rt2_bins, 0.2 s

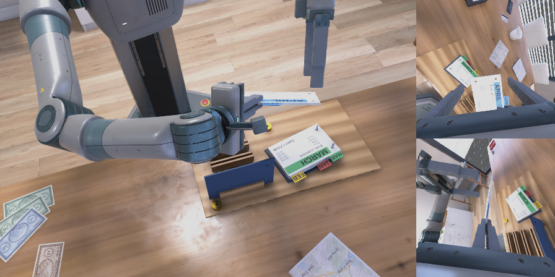R 612 108 263, -48 69 -54, 49 -29 -82, 4. L 624 242 285, 49 -29 -82, 71 -42 57, 128. Base. Camera 1074 -149 868, -57 16 -81, 41 90 -11

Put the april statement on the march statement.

0 128 128 128 128 128 128 255 129 127 125 128 128 128 0 128 128 128
